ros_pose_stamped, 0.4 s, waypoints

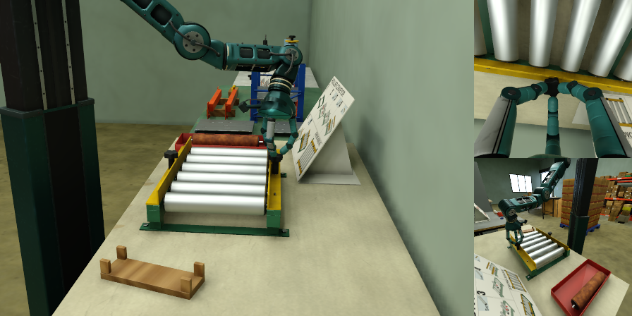R 450 294 150, 0 1 -100, -17 99 1, 20, tips 0 -19 153, 16 9 152, -15 9 152. Base. Camera 1078 -813 551, -53 78 -32, 82 57 1
pose: {position: {x: 0.4500, y: 0.2936, z: 0.1499}, orientation: {x: -0.084, y: 0.996, z: 0.005, w: 0.001}}
gripper: {position: 0.0205}
thumb: {thumb_x: 0.0000, thumb_y: -0.0194, thumb_z: 0.1526}
index: {index_x: 0.0159, index_y: 0.0092, index_z: 0.1521}
middle: {middle_x: -0.0154, middle_y: 0.0089, middle_z: 0.1522}
base: {forward: 0.0000, left: 0.0000, turn_left: 0.000}

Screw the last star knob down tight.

pose: {position: {x: 0.4501, y: 0.2931, z: 0.1537}, orientation: {x: -0.351, y: 0.936, z: 0.000, w: -0.001}}
gripper: {position: 0.0236}
thumb: {thumb_x: 0.0000, thumb_y: -0.0195, thumb_z: 0.1524}
index: {index_x: 0.0168, index_y: 0.0103, index_z: 0.1532}
middle: {middle_x: -0.0180, middle_y: 0.0104, middle_z: 0.1526}
base: {forward: 0.0000, left: 0.0000, turn_left: 0.001}
